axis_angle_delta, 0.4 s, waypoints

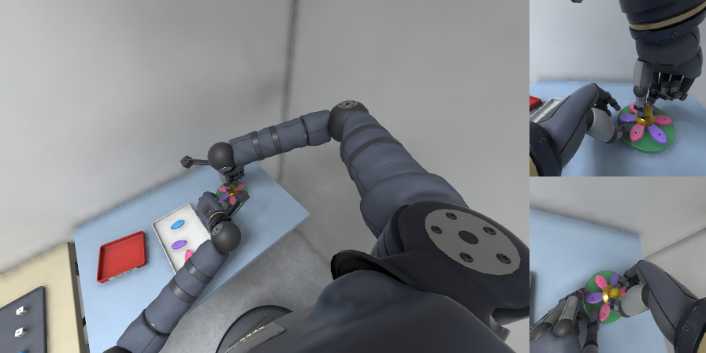R 535 -167 50, -14 9 -99, 85 -51 -17, 10, tips 16 29 124, 15 64 126, 7 44 69, -10 40 61, -21 40 55. L 516 -115 32, 50 -43 -75, -83 -48 -28, 19, tips 16 -23 124, 15 -70 125, 6 -43 75, -10 -40 66, -21 -39 60. Base. Camera 114 -42 586, 55 -36 -75, -54 -84 0

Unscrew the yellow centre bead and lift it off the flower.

right position: 0.0 0.0 0.0; rotation: 0.00 0.01 1.00 50.0; gripper: 0.0; thumb: 0.1 1.4 -0.4; index: 0.2 -1.5 -0.4; middle: 0.0 0.0 -0.5; ring: 0.0 0.1 -0.3; little: 0.0 0.1 -0.3
left position: 0.1 0.1 -0.4; rotation: 0.95 0.01 0.31 0.5; gripper: 2.3; thumb: -0.5 0.4 0.1; index: 0.0 0.0 0.0; middle: 0.0 0.0 0.0; ring: 0.0 0.0 0.0; little: 0.0 0.0 0.0
base: 0.0 0.0 0.0
